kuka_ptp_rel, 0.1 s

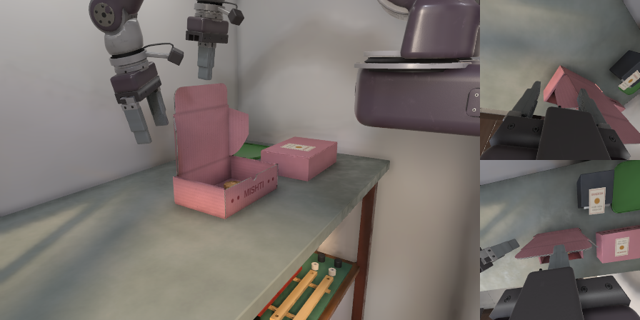R joints -25 39 7 76 -4 50 28, 534 19 284, 14 0 -99, 0 -100 0, 0. L joints 8 46 13 78 21 48 -3, 529 198 184, -2 -27 -96, 35 -90 25, 75. Torso joints 843. Base. Camera -18 678 318, 54 -79 -28, -83 -56 -1

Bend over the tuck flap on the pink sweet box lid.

R: PTP_REL {A1 -0.05, A2 0.10, A3 0.39, A4 0.36, A5 -0.06, A6 -0.84, A7 0.15}
